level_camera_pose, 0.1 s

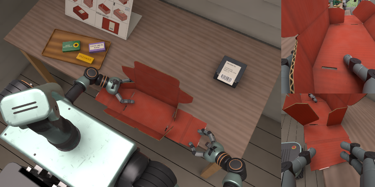R 186 1202 310, -52 53 67, 68 -22 70, 50, tips 0 -34 146, 12 33 147, -12 33 147. L -99 1230 552, 89 37 -26, -33 14 -93, 66, tips 0 41 145, 12 -43 147, -12 -41 147. Base. Camera 2030, -5 91 41, 100 6 0
R547801328448553567568478570050t500500500i500500500m500500500 L475808388589537474467514407066t500500500i500500500m500500500 B500500500

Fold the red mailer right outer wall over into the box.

R547802325453552571569471567060t500495500i500505500m500505500 L475810388589539476467518407065t500501501i500503500m500501500
